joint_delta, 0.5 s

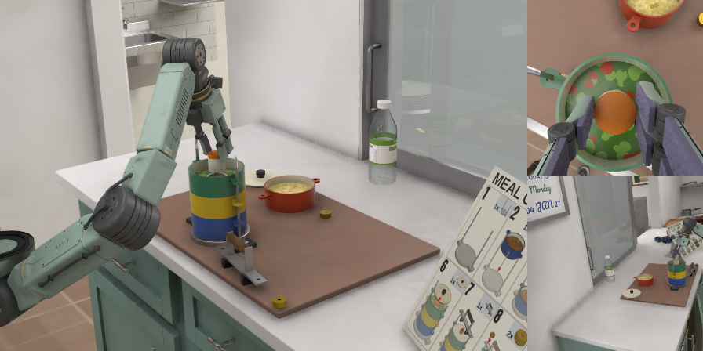R joints 44 121 -51 80 -64 106 10, 694 98 1253, 28 28 -92, 72 -70 0, 35. Torso joints 618. Base. Camera 339 -1530 1819, 26 90 -36, 96 -28 -3

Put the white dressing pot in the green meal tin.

R502496499506502499502494 B500500500
